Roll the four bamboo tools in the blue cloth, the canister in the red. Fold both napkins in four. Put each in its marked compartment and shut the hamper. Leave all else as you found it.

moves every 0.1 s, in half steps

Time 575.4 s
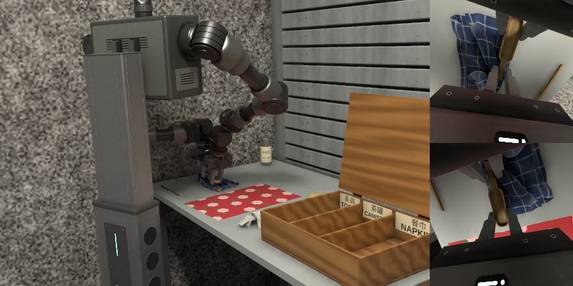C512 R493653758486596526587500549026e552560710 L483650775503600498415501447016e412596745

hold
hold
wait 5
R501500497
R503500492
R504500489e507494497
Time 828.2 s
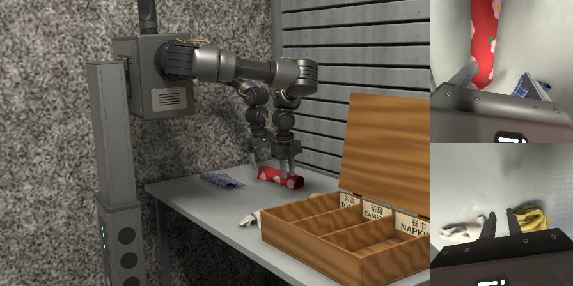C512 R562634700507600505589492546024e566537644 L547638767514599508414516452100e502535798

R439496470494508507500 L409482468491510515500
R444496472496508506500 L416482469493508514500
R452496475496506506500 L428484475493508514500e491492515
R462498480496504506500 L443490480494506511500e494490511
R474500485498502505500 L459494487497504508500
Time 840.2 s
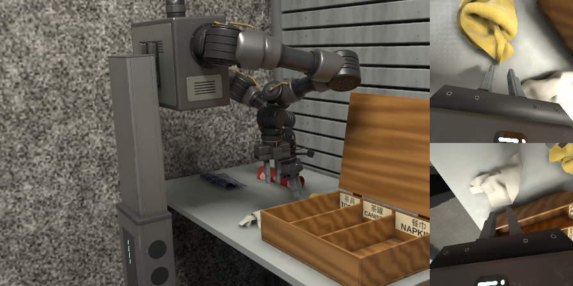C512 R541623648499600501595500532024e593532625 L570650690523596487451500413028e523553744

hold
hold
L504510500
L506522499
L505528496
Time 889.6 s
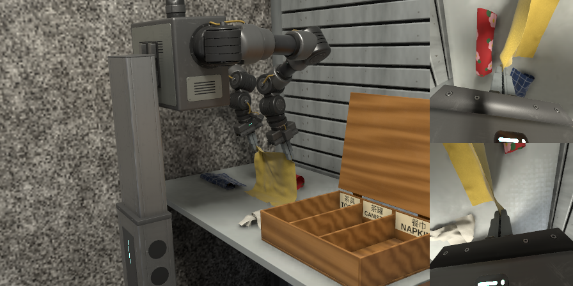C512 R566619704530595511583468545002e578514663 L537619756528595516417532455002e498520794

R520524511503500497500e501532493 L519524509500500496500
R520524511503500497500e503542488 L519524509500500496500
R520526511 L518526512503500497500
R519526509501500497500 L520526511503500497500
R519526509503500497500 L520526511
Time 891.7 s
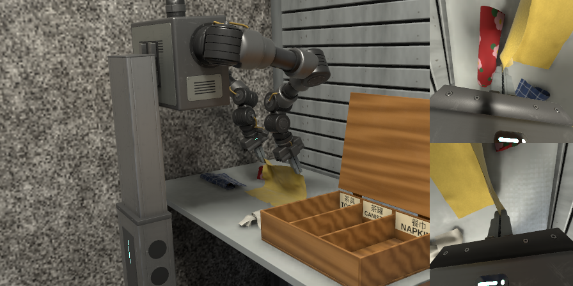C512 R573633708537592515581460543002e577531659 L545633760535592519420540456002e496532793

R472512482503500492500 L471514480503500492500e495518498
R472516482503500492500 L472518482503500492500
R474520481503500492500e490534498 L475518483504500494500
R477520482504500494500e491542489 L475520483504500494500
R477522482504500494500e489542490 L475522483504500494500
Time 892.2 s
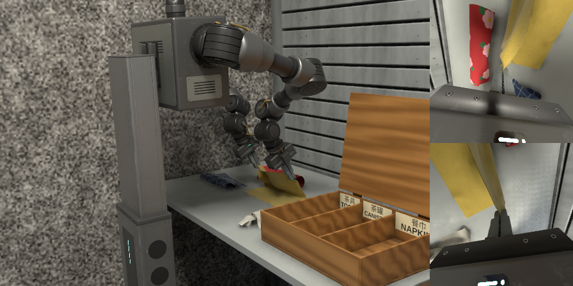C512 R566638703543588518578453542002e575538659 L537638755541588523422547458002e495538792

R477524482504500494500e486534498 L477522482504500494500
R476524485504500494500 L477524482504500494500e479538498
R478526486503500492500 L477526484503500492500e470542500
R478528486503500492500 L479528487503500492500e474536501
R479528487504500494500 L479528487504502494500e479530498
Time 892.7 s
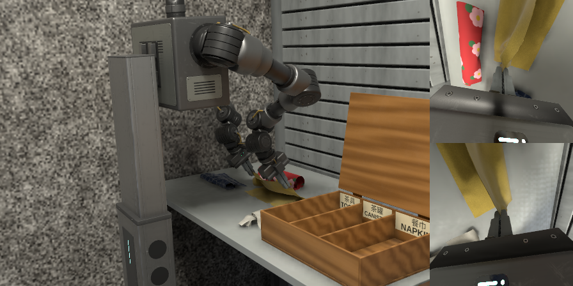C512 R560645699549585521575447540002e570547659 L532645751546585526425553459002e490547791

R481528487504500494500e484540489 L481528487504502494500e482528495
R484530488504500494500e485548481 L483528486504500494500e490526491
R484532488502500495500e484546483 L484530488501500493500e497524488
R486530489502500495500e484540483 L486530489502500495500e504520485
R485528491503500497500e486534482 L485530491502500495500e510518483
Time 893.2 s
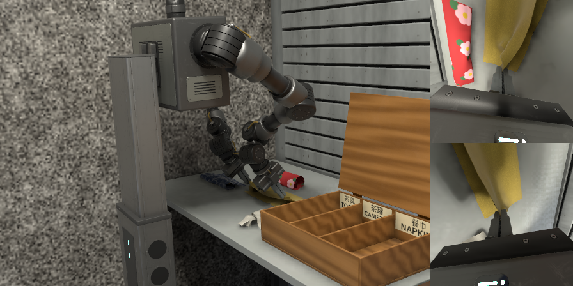C512 R556652696552582523572443539002e566558656 L528652748550582527428557461002e487554788

R488526492503500497500e488530483 L490526491e512516482
R491520495e492524486 L493518494501500497500e507514486
R496514495501500497500e494516487 L496512495501500497500e503512492
Re499510492
hold
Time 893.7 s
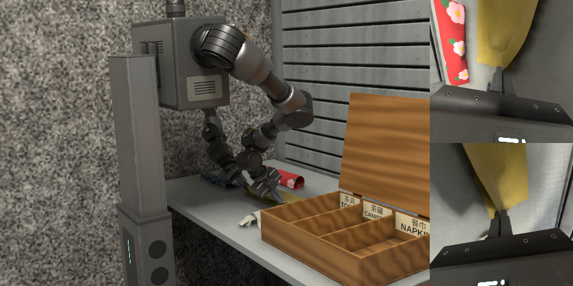C512 R554656695554581524571441538002e564563653 L526656747552581528429559461002e489557785

L500500500
hold
hold
R497502499500500500520 L497502497500500500520
R494504496 L494502496e495506498
R491502495 L491502495
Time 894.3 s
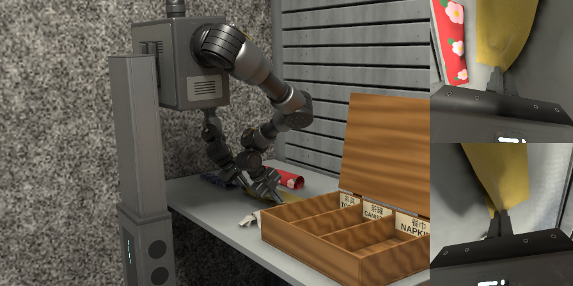C512 R553657694554581523571441538010e563564653 L525657746551581528429559461017e488558785

R489500494 L489500496
R486500493 L488500492
R485498491 L485498491
R483494490 L483494490
R480488489501500502500 L479488487501500502500
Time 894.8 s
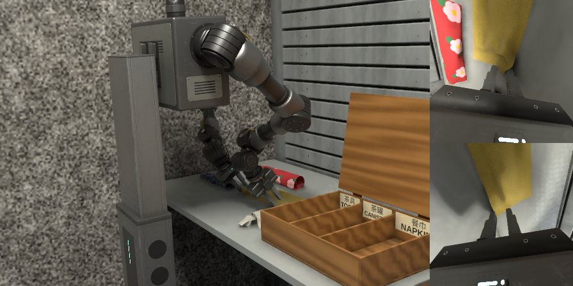C512 R550656692554581524571441538022e562567651 L522656744552581528429559461022e490558784

R483480490497500508500 L481480487495500509500
R486470493494500516500 L486472489491500515500e407516546
R494468496490500517500e527474501 L495468494490500517500e391526540
R500470504492500517500e529460511 L503470501491502515500e411534516
R505472506492500517500e531452515 L509470505491500515500e442534497
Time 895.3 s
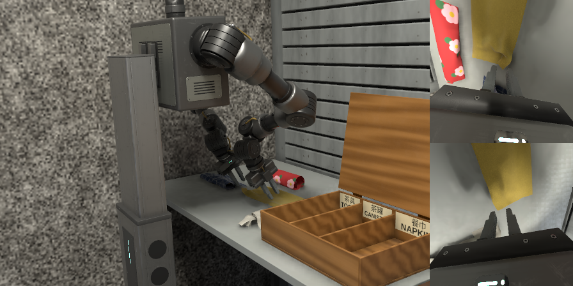C512 R547649692543588519578453541022e566563650 L519649742541589522422547458022e471562791

R507472506492500517500e532450512 L510470507492500517500e480528485
R512468508491498519500e538436512 L517466508491500519500e530506484
R521460513487498525500e546416510 L526458510487500525500e570474491
R525458517486498528500e547418501 L533458514486500528500e586448501
R526464519488500527500e539438489 L530464513488500527500e579438506
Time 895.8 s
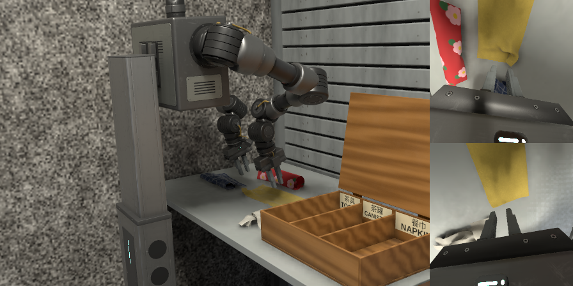C512 R552639695524597510585474546022e576546653 L525639745523597512415526454022e478560789

R519476513492500521500 L519478509492500521500e556452503
hold
L500496500
hold
hold
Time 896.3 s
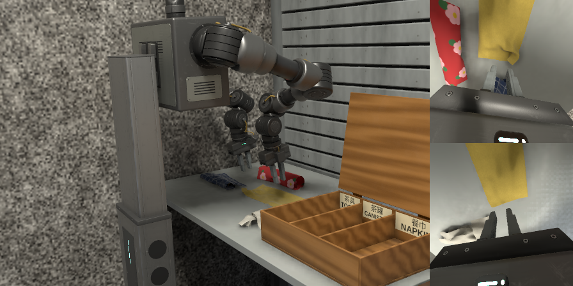C512 R553637696517598508586481547022e579541651 L526637745517598509414519453022e485554790

R503504503501504502500 L502504499501504502486
R506508504499508503500 L503506497499510503500e509490500
R507512506500510504500 L502510495500516504500e512482503
R506514508500512504500 L501510497500520504500e510486502
R509514509498514505500 L501512497498522505500
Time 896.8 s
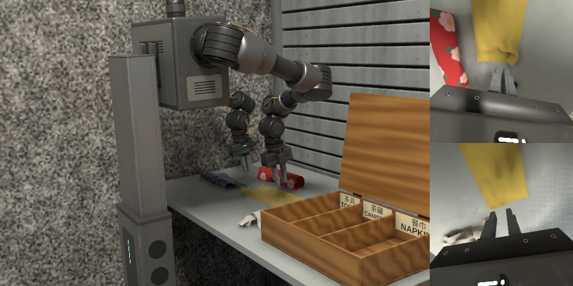C512 R555639697515599507590484541022e579543651 L527639745515599508409516462006e487552790

R507514510499514507500 L501512497498522505500
R507514510501514506500 L501512497499522507500
R508516508500516504500 L500512496499522507500
R509516509498516505500 L502512495500522504500
R509514509499514507500 L500512496500522504500
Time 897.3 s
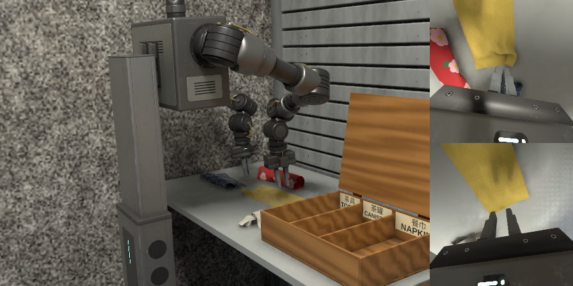C512 R557644700510599503596490527022e577546651 L527643744510599504402511483006e488552789

R509514509501514506500 L498512496499522507500
R509514509500514504500 L500512496499522507500
R508514508498514505500 L502512495500522504500
R509516509498514505500 L501512497500522504500
R509516509501516506500 L499512498498522505500
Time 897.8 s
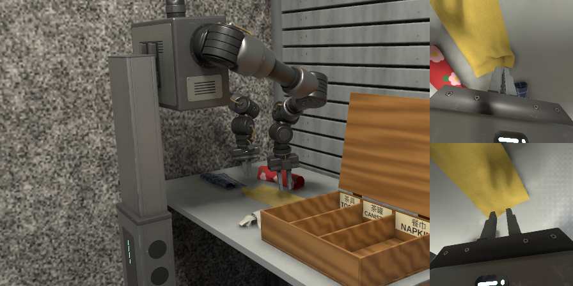C512 R559648702505600501599495514022e575548652 L527646743505600502400505503006e490553788

R507514510501516506500 L501512497499522507500
R507514510500514504500 L500512496501522506500
R507516510500512504500 L500514496500520504500
R506522508500512504500 L498524496500518504500
R504530505500510504500 L497534497500514504500
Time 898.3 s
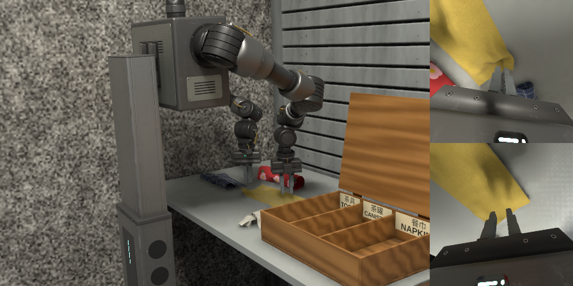C512 R561653705500600501600500502022e572551653 L527651742500600501402500521006e492554785

R503534503 L491540500
R501532502 L486540502500502500500
R498526501 L482534504
R500518500 L485522505
L490510502
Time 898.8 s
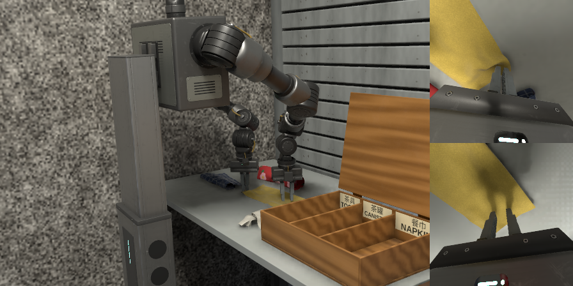C512 R561659705500600501600500501022e568556654 L523659743500600501403500523006e489559783

hold
R500500500
hold
hold
R500502500 L500504500
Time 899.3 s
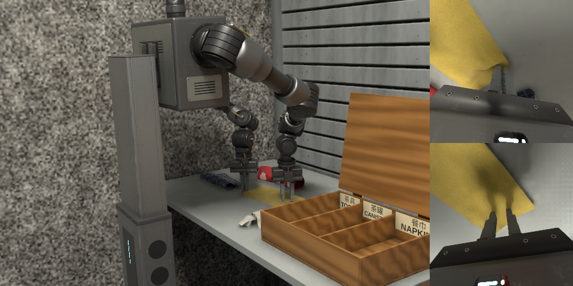C512 R561660705500600501600500501022e568556654 L523659743500600501403500523006e489559784

R500506500 L500510500
R499506498 L500512500
L500508500
L500504500
L499502498
hold
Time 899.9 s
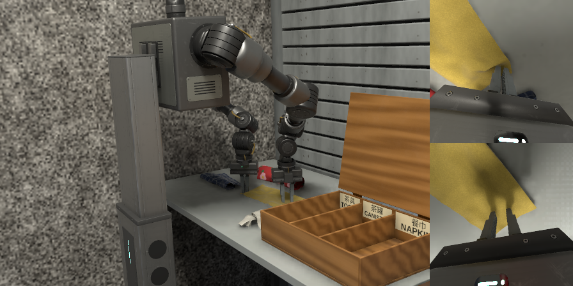C512 R561661705500600501600500501022e568557654 L523661743500600501403500523006e489560783

L500502500
hold
hold
hold
R501504502
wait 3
R499502498
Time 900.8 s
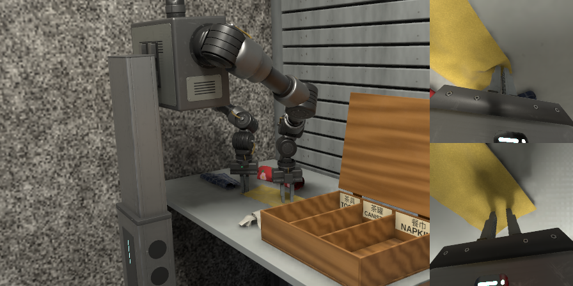C512 R561661705500600501600500501022e567557655 L523661743500600501403500523005e489560783

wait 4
R500504500
hold
R500502500
hold
hold
hold
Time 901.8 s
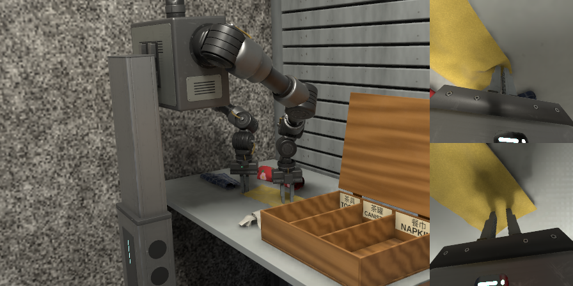C512 R561661705500600501600500501022e567557655 L523661743500600501403500523005e489560783

hold
L497502499
R502502499500496500500 L496502495500496500500
R504502498500492500500 L493504490500492500500
R504502500500490500500 L491502484500490500500
R506502499500488500500 L488502479498488501500
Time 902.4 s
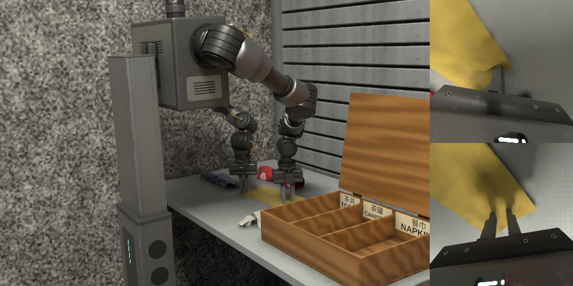C512 R562661705500600501600500507022e567557655 L522661740500600501402500518006e488561782

R506500499500484500500 L488504477498484501500
R508502499500482500500 L487502475500482500500
R506502499500482500500 L486502473500482500500
R506502499500484500500 L487504475500484500500
R504502500500488500500 L488502479501488502500
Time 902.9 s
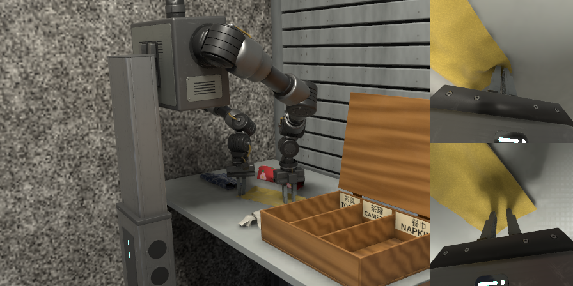C512 R563661705500600501598500521022e568556655 L519661734501600501400501503006e487564780

R503502501500492500500 L493502485501492502500
R503502501
L499502498498498501500
hold
hold
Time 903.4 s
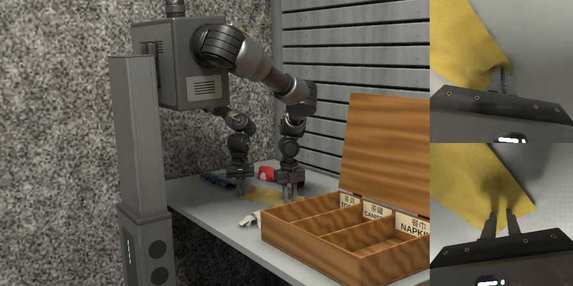C512 R563661705500600501597500524022e568555656 L518661733500600500400500500006e488565779

L499504498500500500500
R502502499500496500500 L497502493500496500500
R504502498500490500500 L493502485500492500500
R506502499500486500500 L492504477500486500500
R507502501500482500500 L490502472500482500500
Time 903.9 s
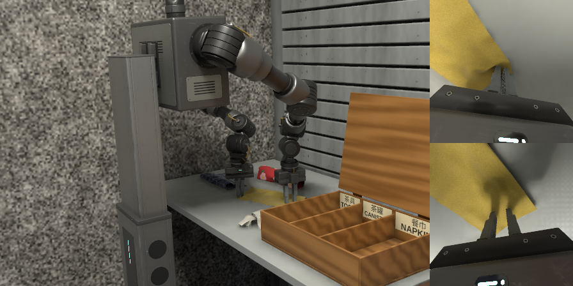C512 R564661705500600500595500531022e568555656 L517661730500600500400500493006e488566778

R506502504500478500500 L486502464500478500500
R506502504500476500500 L487504462500476500500
R506502504500474500500 L487502456500472500500
R507502506500472500500 L488502453500470500500
R505502506500470500500 L489502450498470501500
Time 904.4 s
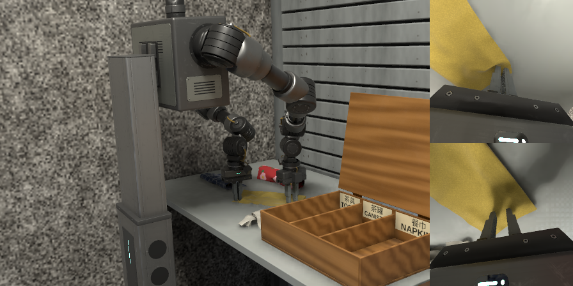C512 R565661706500600500587500550022e567553658 L514661720501600501404501473006e488572772

R503502507500468500500 L491502449498468501500
R501502508500466500500 L492502449500468500500
R500502511500468500500 L494502448500468500500
R498502510500468500500 L497502449500468500500
R496502511500468500500 L498504451501468502500
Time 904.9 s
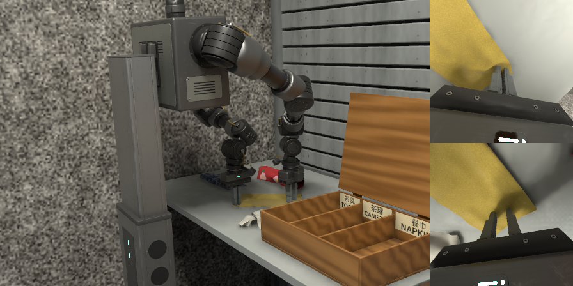C512 R566662708500600500569500572022e565552661 L512661707500600500415500447006e490578763

R496502511500468500500 L500504452500468500500
R494502511500468500500 L501502449500468500500
R492502512501468502500 L502502451500468500500
R490502511501468502500 L505502452500466500500
R488502512500468500500 L508502455500466500500
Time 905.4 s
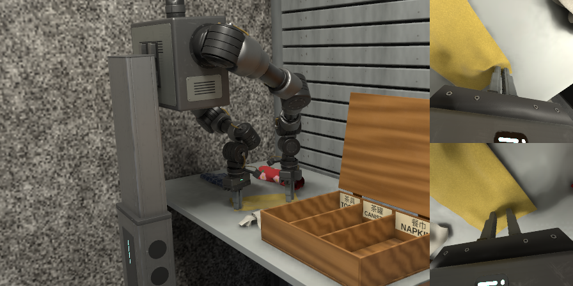C512 R564662711500600500544500590022e563550665 L513661694500600501436500423006e493582751

R486502513500466500500 L510502454500468500500
R485502511500468500500 L509502457500470500500
R484500509500470500500 L510502458498470501500
R484502509500472500500 L512502464500472500500
R486502508500474500500 L514502467500474500500
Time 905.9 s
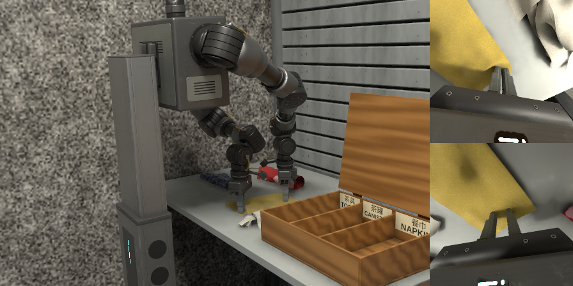C512 R561662713500600500518500598022e560549668 L516661684500600501458501409006e495585740

R485502507500476500500 L511502471499476498500
R485502507500480500500 L511502475499478498500
R487502506500484500500 L509502481500484500500
R491502504501488502500 L507502486500488500500
hold
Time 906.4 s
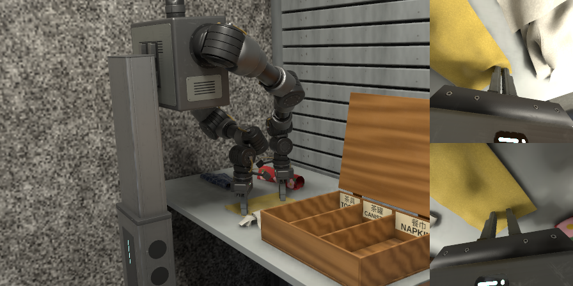C512 R558662715500600500503500600022e558549670 L518661679500600501473501404006e496585734

L503502497
R497502499500500500500
hold
R500502500
R502498499500502500508 L500502500500500500524
R501482497
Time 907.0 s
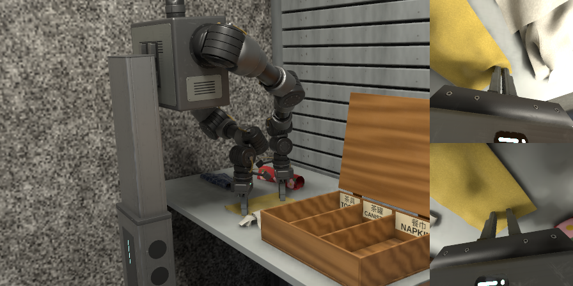C512 R557661715500600500502500600022e558548670 L518661678500600501473501404006e496585734

R503464497501506502500e530480484 L501500502e505494506
R509464491502516504500e538490472 L504482505e537468519
R516478486502528505500e537504464 L507462515499504498500e562444531
R520488482501534506500e532510464 L515458544499514498500e565428558
R520490482501536506500e530506465 L522466578499524498500e553420586
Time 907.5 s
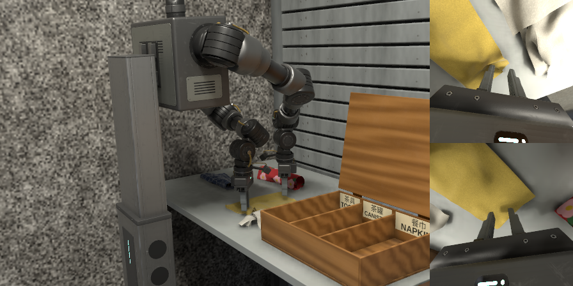C512 R560655712497600502520499598030e567547663 L520656682501600500469501405030e506576740

R519490483502534505500e529502467 L527472595497528497500e541414598
R517490484502534505500 L527474600497530497500e518424599
R519490483502536505500 L535478594496532495500e498442589
R519490483502534505500 L543486582497532497500e489456573
R520490480503534507500 L553494570497534497500e488468556
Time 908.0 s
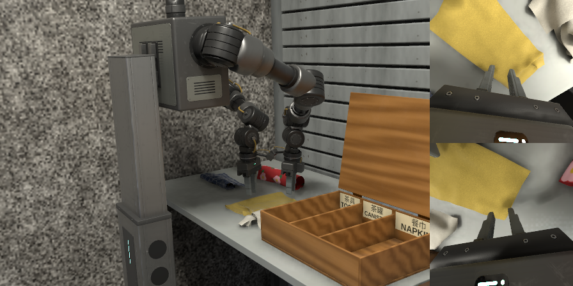C512 R565652708493600505549498587030e574547654 L528650706504600497445500417030e510559763

R519492483501534508500 L561498563496536495500e486476543
R517498488501536506500 L564502559496536495500
R511504495502536504500 L564502559497536497500
R507514501501534502500 L563504557497536497500
R504518505500534500500 L563504557496534495500
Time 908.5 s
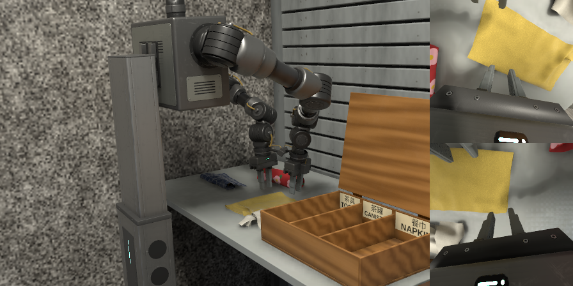C512 R569652705491599509572500569030e577550648 L543650720505600492423499436030e509552770

R503518507500532500500 L560512550498530496500
R502516505500528500500 L555520539498522496500
R502512505500522500500 L542526521499512498500
R501510502500516500500 L529526511
L514518502
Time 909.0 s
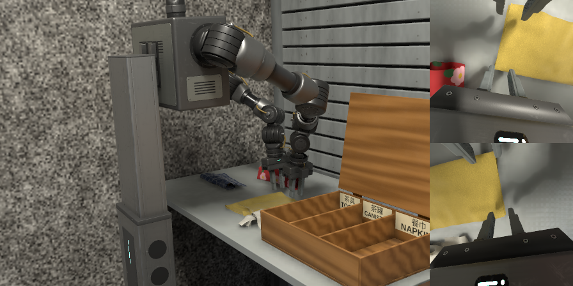C512 R570656707493599511587501549030e574554648 L557655730505599489412500452030e512552767

hold
hold
hold
hold
R504510500 L505510498
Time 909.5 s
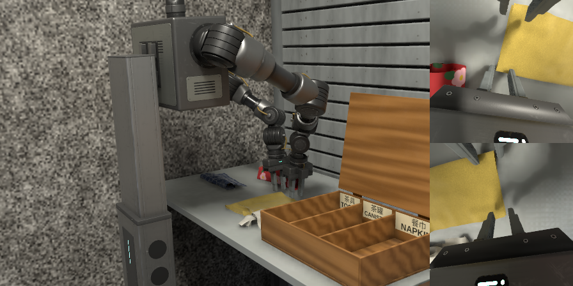C512 R570656707494599511588500548030e574554648 L557656730506599490412500452030e512552766

R506518499 L510518498
R502520499 L509520500
R500516500 L505514502
L502508499
hold
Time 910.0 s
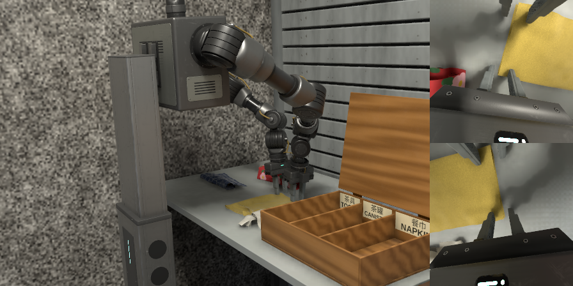C512 R570660707493599511588501548030e572556649 L559660730505599490412500452030e513554763

hold
hold
hold
R500504500 L500504500
R500506500 L500508500
L500510500
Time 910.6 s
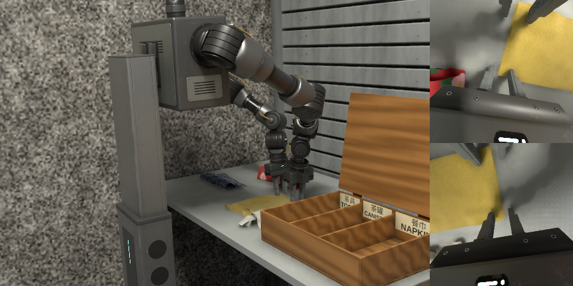C512 R570661707494599511588500548030e572557649 L559661730506599490412500452030e513555762

L500506500
hold
hold
hold
R501502502
hold
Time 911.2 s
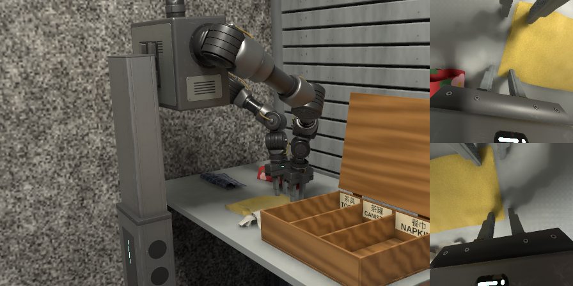C512 R570661707494599511588500548030e572557649 L559661730505599490412500452030e513555762

R500502500
R500502500
hold
R500502500
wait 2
R500502500500500500470 L497506499500500500470
R497502499
R497502497 L495504498
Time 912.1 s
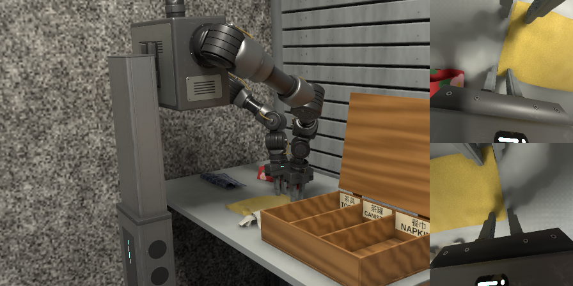C512 R570661707494599511588500548019e571557649 L559661730505599490412500452015e513555762

R497502497 L495504498
R497504497 L492506497
R497504497 L493508499
R496504495 L490508498
R496504495 L490508498
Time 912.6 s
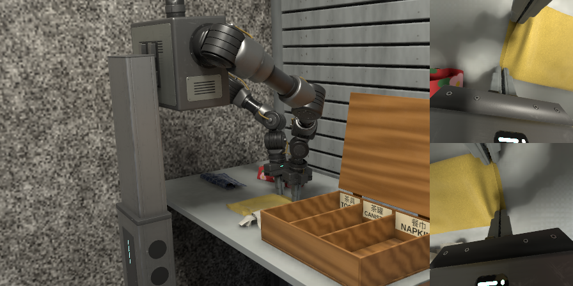C512 R569661706494599511588500548001e572557648 L558661729506599490412500452004e512555763

R496504495 L490506498
R496504495 L490506498
R496504495
R494504496 L493508499
L493506499
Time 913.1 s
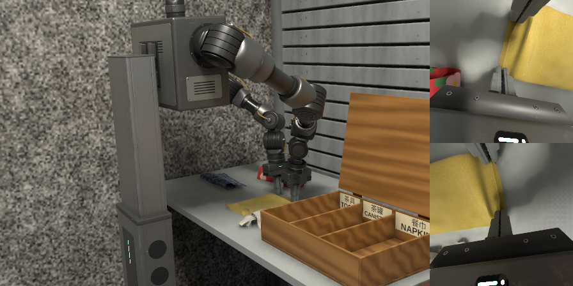C512 R568661706494599511588500548001e572557647 L557660729506599490412500452004e512555764

L493506499
hold
hold
R501500497498500501528
R503496497497500503500
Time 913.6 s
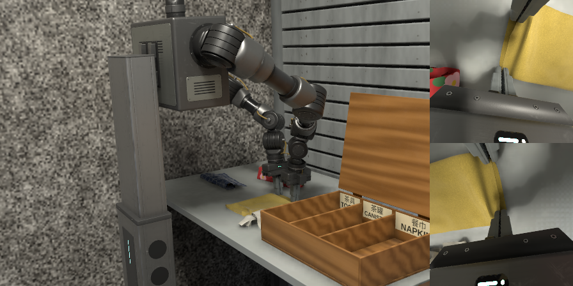C512 R568661705494599511588501548001e572557647 L556660728506599490412500452004e511555764

R507494501496500506500
R510494507497500508500
R512496508497500508500
R511498506496500506500
R507498506
